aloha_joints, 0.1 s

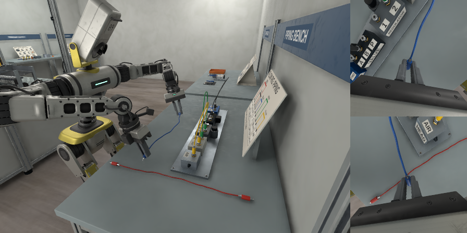R joints 108 51 -111 112 91 -63 -16, 461 -170 92, 24 19 -95, 95 -26 19, 13. L joints 92 64 -92 125 77 -77 2, 422 224 92, 32 -8 -94, -83 -51 -24, 12. Torso joints 382. Base. Camera 810 -628 497, -40 82 -42, 90 43 -2
[1.611, 1.124, -1.602, 2.182, 1.339, -1.336, 0.042, 0.11, 1.877, 0.886, -1.930, 1.951, 1.591, -1.101, -0.275, 0.11, 0.382, 0.000, 0.000, 0.000]

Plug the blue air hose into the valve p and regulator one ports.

[1.579, 1.259, -1.574, 2.172, 1.319, -1.184, 0.012, 0.00, 1.864, 0.849, -1.920, 1.942, 1.560, -0.968, -0.154, 0.00, 0.383, 0.000, 0.000, 0.000]
